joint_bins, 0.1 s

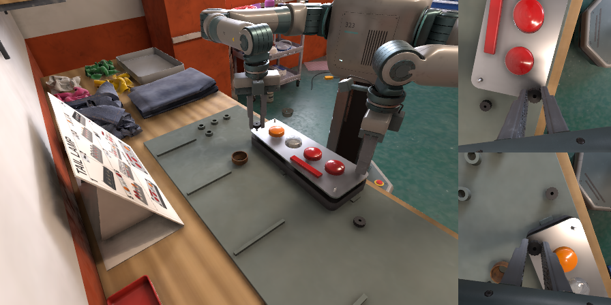R joints 97 31 -89 97 96 -94 -155, 618 -133 86, 0 0 -100, -67 75 0, 24. L joints 97 37 -89 97 -84 94 156, 630 200 86, 0 0 -100, -99 -11 0, 24. Torso joints 581. Base. Camera 1211 284 546, -58 -53 -62, -64 77 -7

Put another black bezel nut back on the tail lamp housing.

127 128 128 128 127 128 128 0 127 128 128 128 128 128 128 28 128 128 128 128
